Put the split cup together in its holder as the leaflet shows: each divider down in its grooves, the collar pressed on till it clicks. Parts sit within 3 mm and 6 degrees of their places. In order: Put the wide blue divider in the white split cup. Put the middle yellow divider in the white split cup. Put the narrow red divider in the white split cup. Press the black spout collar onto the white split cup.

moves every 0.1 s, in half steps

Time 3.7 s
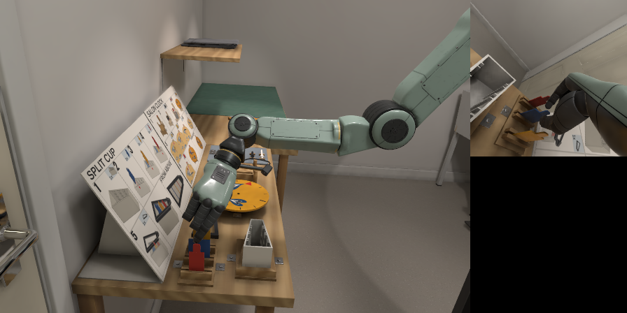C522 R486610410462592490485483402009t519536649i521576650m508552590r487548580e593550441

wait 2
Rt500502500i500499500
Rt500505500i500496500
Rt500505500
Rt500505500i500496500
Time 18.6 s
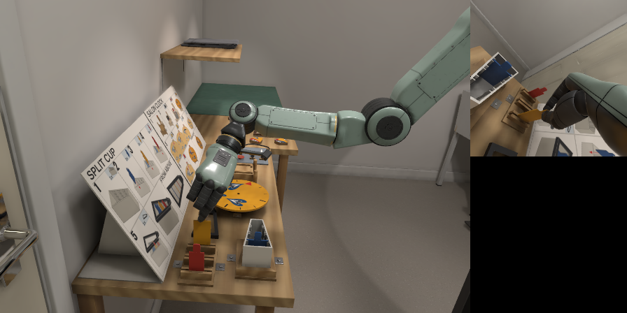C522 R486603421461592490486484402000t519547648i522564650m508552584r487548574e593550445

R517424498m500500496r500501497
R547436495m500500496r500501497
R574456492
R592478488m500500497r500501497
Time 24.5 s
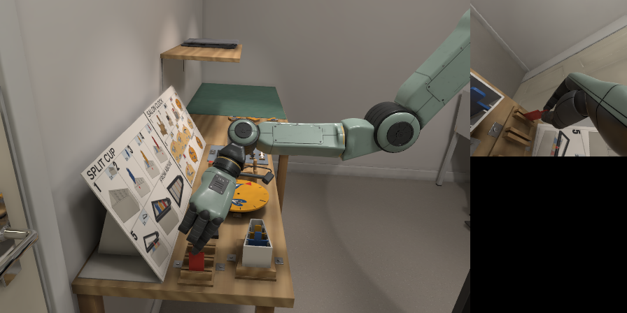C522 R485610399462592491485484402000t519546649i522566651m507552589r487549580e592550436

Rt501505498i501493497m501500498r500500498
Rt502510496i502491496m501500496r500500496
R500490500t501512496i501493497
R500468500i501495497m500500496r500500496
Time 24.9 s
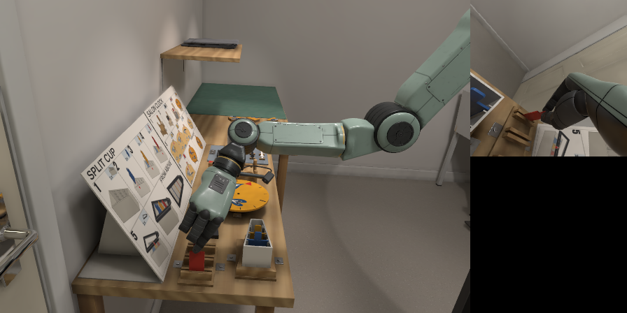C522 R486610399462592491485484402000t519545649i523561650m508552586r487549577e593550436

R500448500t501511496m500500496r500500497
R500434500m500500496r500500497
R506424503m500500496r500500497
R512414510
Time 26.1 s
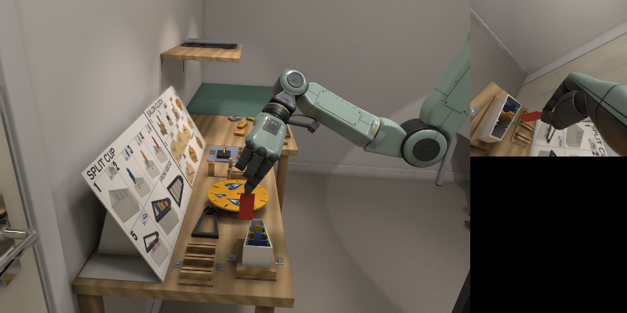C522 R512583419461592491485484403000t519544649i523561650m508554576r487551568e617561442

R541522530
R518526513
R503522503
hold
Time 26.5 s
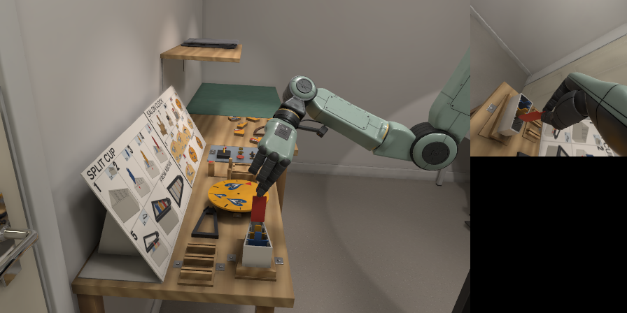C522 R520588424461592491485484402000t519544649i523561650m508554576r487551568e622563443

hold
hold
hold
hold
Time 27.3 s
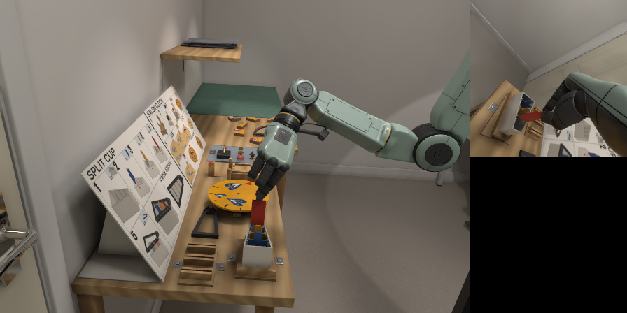C522 R520591424462592494482486402000t519544649i523561650m508554576r487551568e624563442

R501524499
R500530500
R500542500
R500550500t503512496i501497498r499501500
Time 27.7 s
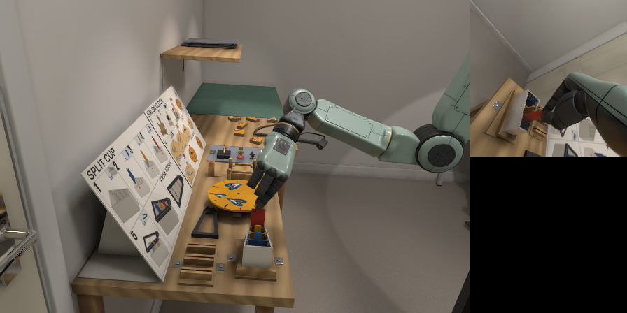C522 R520598424462592494482486402000t519544649i523561650m508554576r487551568e625564441

R500550500
R500546500
R501536499
R501522499
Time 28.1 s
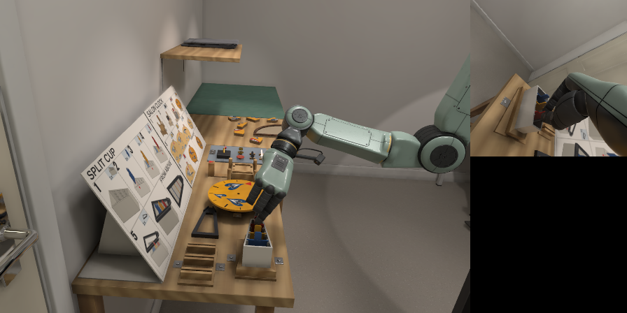C522 R520608423462592494483486402000t520544649i523561650m508554576r486552567e626564441

hold
R500502500
hold
hold
R500500503t502509497i500498499
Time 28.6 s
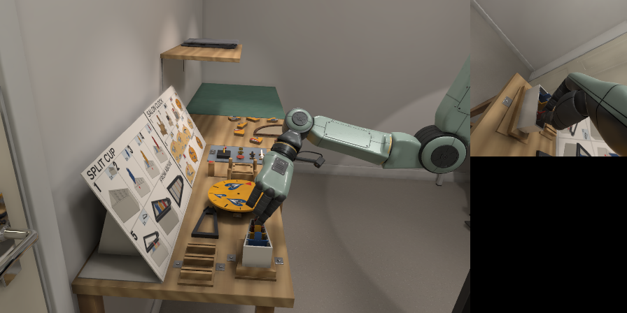C522 R520609423461592494482486403000t520545649i523561650m508554576r486552567e627564441

Rt501503499i500499500
R500500503t500499500i500501500
R500498503
R500486506t500499500i500501500
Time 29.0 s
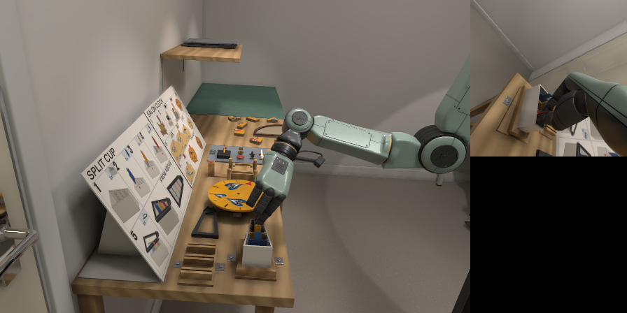C522 R520609424461592494483486402000t520542649i523561650m508554576r486552567e627564441

R500470506
R498450507500502500500t500498500i499505502
R497442508500506497500t500495499i498514502m500499504r500499503
R482464519496522493500t500491499i497522501m500499508r500499506
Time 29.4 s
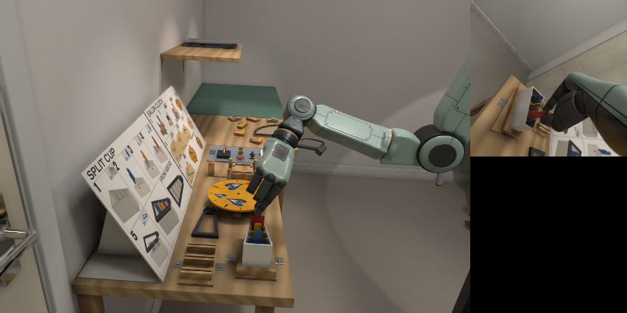C522 R520599425462592495480487403001t519540649i522566651m508553577r486551568e626564442

R465494527493540490500t500490500i497522498m500498509r500499506
R456518532492548488500t500489500i498511498m500498505r501499507
R455530531491552487500t500490500i499504499m500499504r501499505
R455536531491554487500t500489500i500503500r501498505
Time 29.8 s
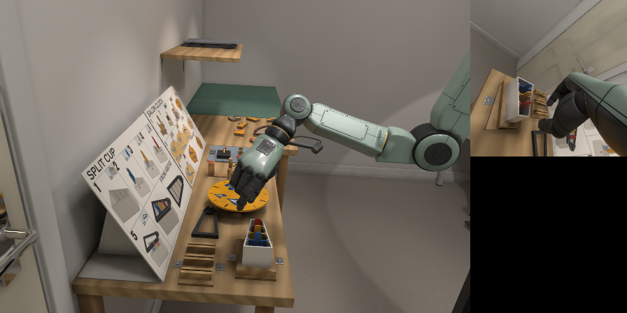C522 R511602432470595501448484416022t519527648i520585650m508551586r487550577e623563442

R455538531492554488500t500489500i500507500m500500503r500499503
R455538534493552487500t500489500i500509500m500501502
R455536534492552488500t500489500i500510500m499502502
R455536534492554488500t500489500i500510500
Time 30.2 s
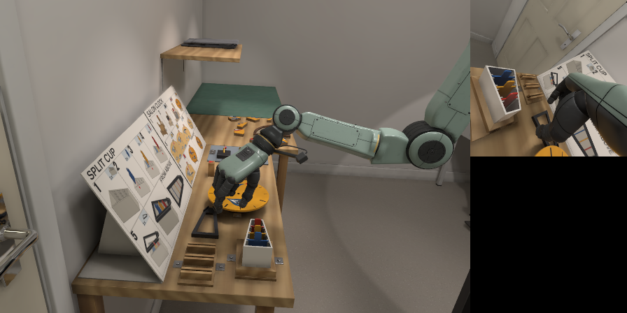C522 R502610440482598504418487444040t519514649i520594650m508552589r487549580e619562442

R455538534493554487500t500493500
R453536532493554487500t500497500i500504500
R453536532493552490500t500501500
R459536530493548490500t500502500
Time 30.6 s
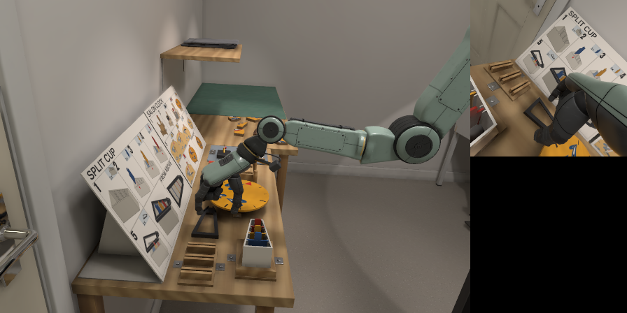C522 R492618447494600502402494482051t519507649i520601650m507553589r487549580e609559443

R466534526495542491500t500503500
R478528518497526494500
R490522507500512497500
R497512503
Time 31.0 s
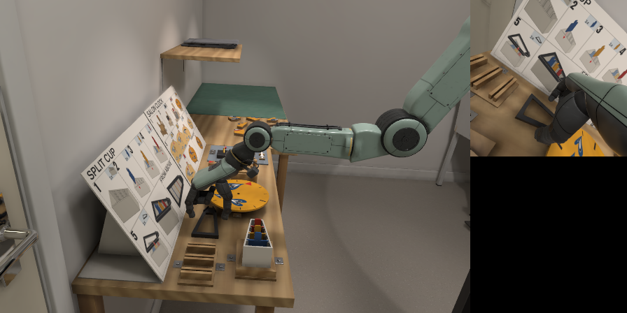C522 R487624451500600499400500503048t519510649i520601650m507553589r487549580e602555443

R500506500501502501500
hold
hold
hold
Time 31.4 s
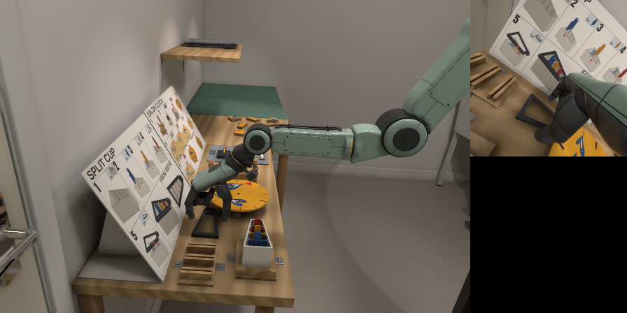C522 R487625451499600500400499504048t519510649i520601650m507553589r487549580e602555443

R500514500
R500526500501502501500
R500526500
R500518500500500500500
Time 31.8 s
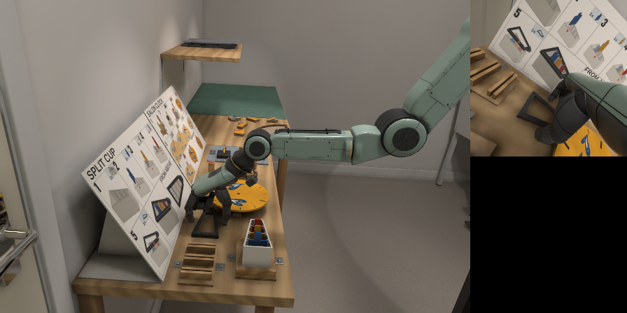C522 R487629451499600501400499505048t519510649i520601650m507553589r487549580e602555443

R500510500
hold
hold
Rt500504500i500496500
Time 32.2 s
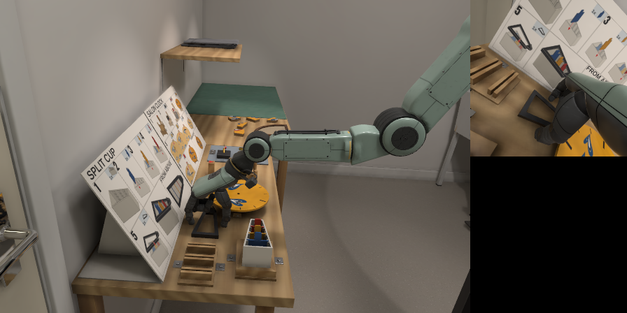C522 R487630451499600500400499505048t519510648i520601650m507553589r487549580e601555443

Rt500506500i500495500
Ri500495500
Rt500506500i500495500
Ri500495500
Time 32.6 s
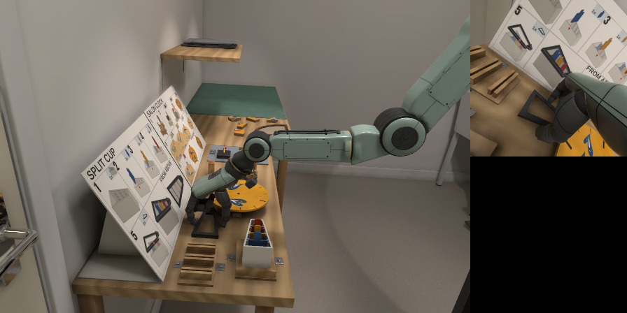C522 R487630451499600500400499505041t519514648i520595650m507553589r487549580e601555443

Rt501505500i500495500
Rt501505500i500495500
Ri500495500
Rt500505500i500495500
Rt500501500i500499500
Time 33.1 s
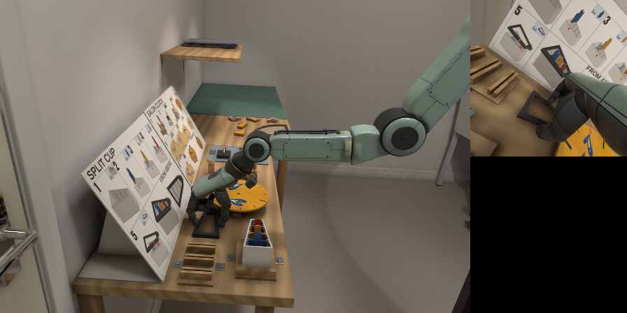C522 R487630451499600500400499505036t519517649i520591650m507553589r487549580e601555443

Rt500507499i500494499m500500499r500500499
Rt501513499i501489498m501500496r500500496
Rt501516498i502485497
Ri502486498m500500496r500500496
R500498497500496500500t501517498i502485498m500500496r500500497
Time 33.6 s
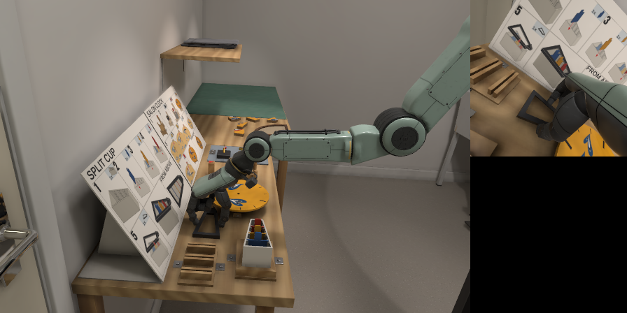C522 R487630451499600500400499505034t519518648i520589650m508553585r487549575e601555443

R497488494501488501500m500500496r500500497
R495482491500480503500m500500496r500501497
R493484487499472501500m500500496r500501497
R493470487499472499500
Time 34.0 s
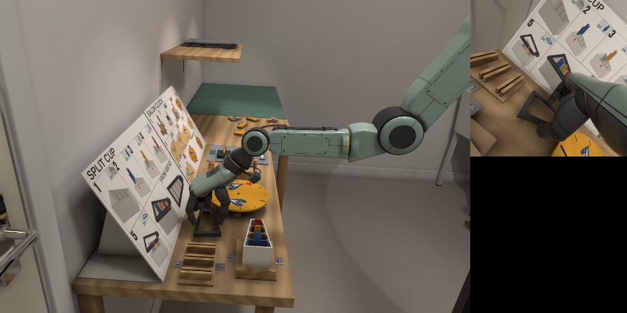C522 R486627448499600500401499488033t519519649i520589650m508553579r487550571e600554444

R495444491497482500500m500500497r500501497
R499420493496494498500
R506404495496504498500m500501498r500501498
R522410482493510498500
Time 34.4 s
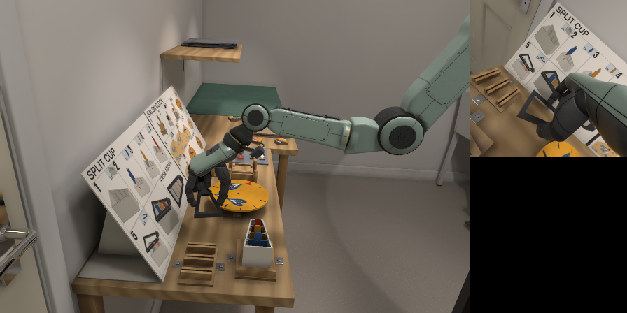C522 R487609447498600498401498485034t519519649i520589650m508554577r487551568e601555444

R548436461493512498500
R569464445493512498500
R579484438493514498500
R580496434492514497500
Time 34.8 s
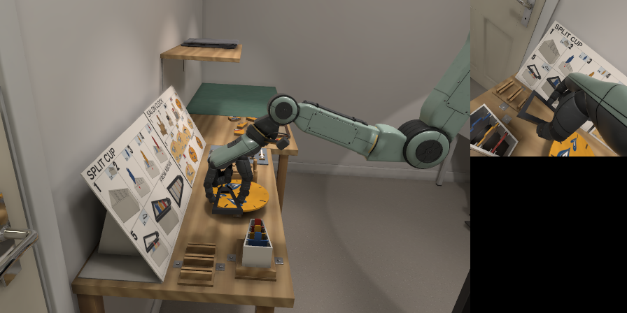C522 R502602435498600493400498495034t519519649i520589650m508554576r487551568e615561440

R582500432492512497500
R579502438494510497500
R570504446494510497500
R551510458494508497500
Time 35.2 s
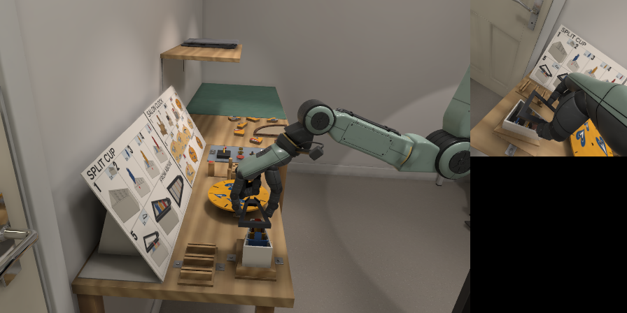C522 R516602423498599489400498502034t519519649i520589650m508554576r487551568e631565436

R525520480
R506520495
R500510500
hold
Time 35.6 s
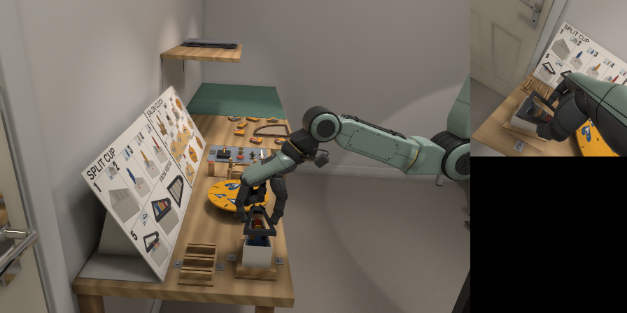C522 R519605420499599488400499503034t519519649i520589650m508554576r487551568e635566436

hold
hold
hold
hold
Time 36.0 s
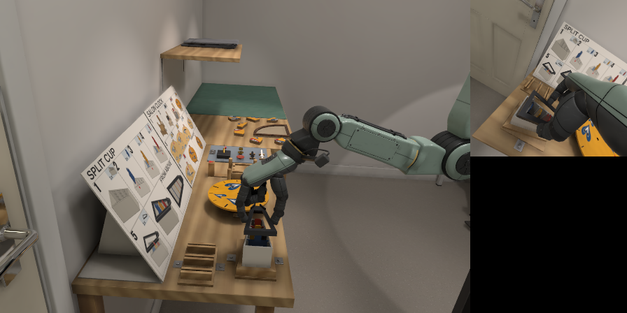C522 R519605420499599488400499503034t519519649i520589650m508554576r487551568e635566436

R499510501501502501500
R497520500
R499520496503502500500
R499514493
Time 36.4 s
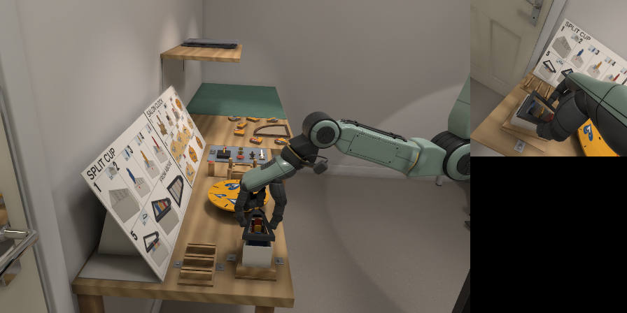C522 R519608420498599489400499505034t519519649i520589650m508554576r487551568e635566436

R500508489
R500504489
R500502489503500500500
R499502490506500500500
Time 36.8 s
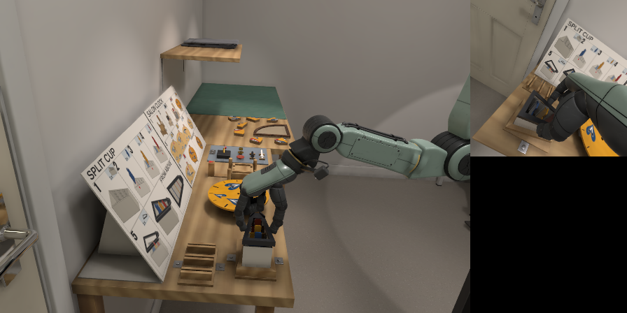C522 R519610418499600491400499505034t519519649i520589650m508554576r487551568e635566435

R499506493511500500500
R500508494516500499500
R500508497513500499500
R499504499508500500500
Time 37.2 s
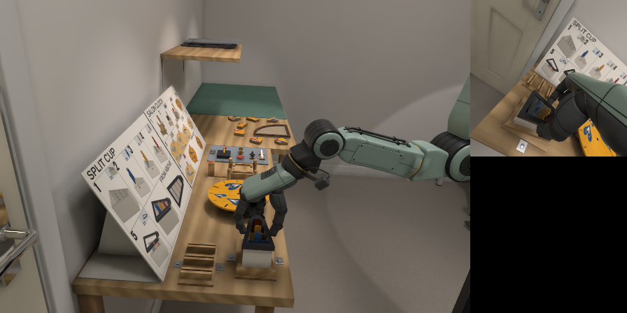C522 R519611417499600500400499505034t519519649i520589650m508554576r487551568e634565434

R499502499
R500500500
hold
hold
R500502500t503526495i503475494
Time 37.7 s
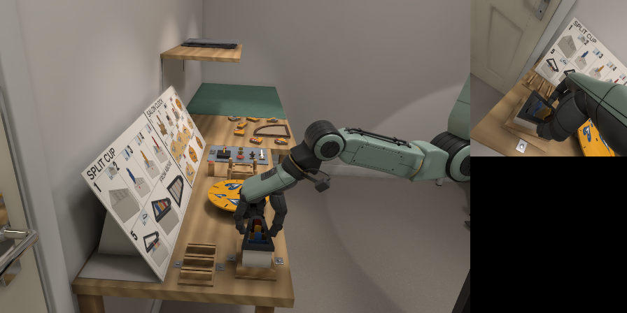C522 R519611417499600501400498505034t519519649i520589650m508554576r487551568e634565434

R500506500t504539490i505463488
R500510500t504540490i506462488
R500516500t504541489i506461488r500501499
R500522500
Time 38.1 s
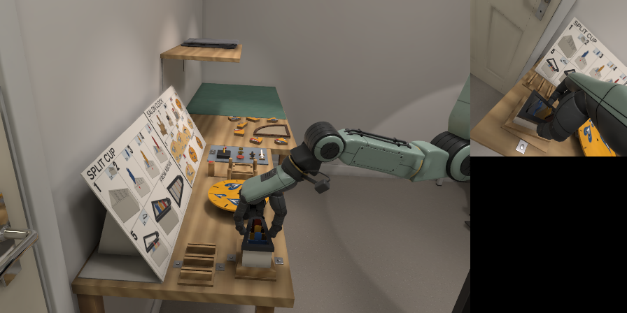C522 R519612417498600501400498504033t519519648i519588650m508554576r487552568e634565434

R503528500
R503528500
hold
R500518500
R501510499
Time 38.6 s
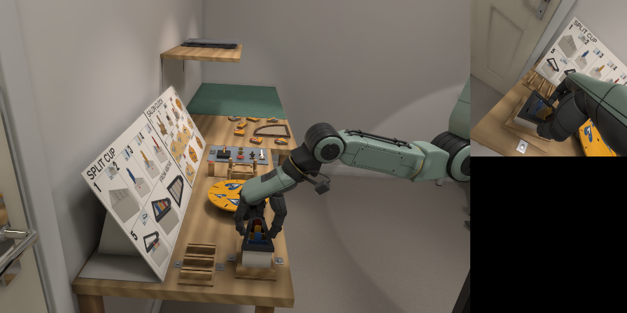C522 R519612417498600501400498505033t519519649i519588650m508554576r487552567e634565434

R501504499
R500500500
R500500500
R501500499
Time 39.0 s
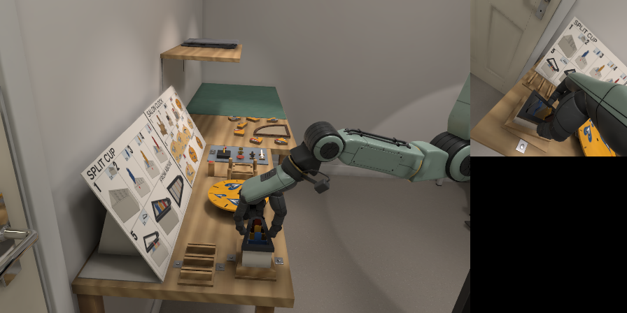C522 R519612417499600501400498505033t519519649i519588650m508554576r487552567e634566434

hold
R500500500
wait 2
Rt502521497i503480496
R500498500t501500500i500499500
